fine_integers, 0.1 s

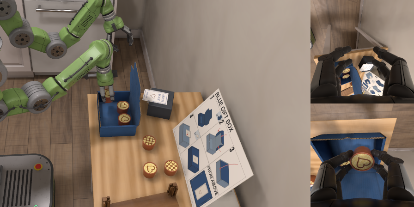R 504 4 112, 16 0 -99, 0 100 0, 40, tips 19 -28 146, 18 28 146, -18 28 146, -18 -28 146. L 593 265 186, 44 -17 -88, 90 14 42, 51, tips 19 33 146, 18 -34 146, -18 -34 146, -18 34 146. Base. Camera 360 -1131 1264, 22 67 -71, 98 -16 14
50444,434,11151,63,29834,-38,4028,1865,-2800,14628,1842,2828,14637,-1842,2817,14621,-1842,-2842,14620,59277,26525,18610,17931,19813,2339,5123,1887,3331,14619,1842,-3392,14605,-1843,-3403,14643,-1842,3416,14642,0,0,0

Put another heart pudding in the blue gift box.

50655,446,9933,57,29882,-54,2546,1846,-1971,14414,1842,1589,14345,-1842,1584,14345,-1842,-1633,14320,59257,26523,18623,17934,19814,2350,5154,1887,3336,14621,1842,-3363,14610,-1842,-3411,14649,-1842,3440,14645,1,10,1
